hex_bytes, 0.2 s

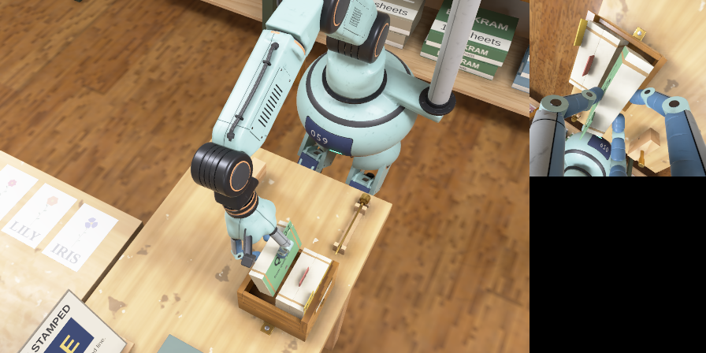R 4 968 529, 29 96 -3, -83 27 49, 35, tips 0 -29 147, 20 13 145, -20 13 145. Base. Camera 1143, 0 81 58, 100 0 0

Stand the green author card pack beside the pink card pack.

81781A8A7800800800DB1800800800800800800800800800800800800
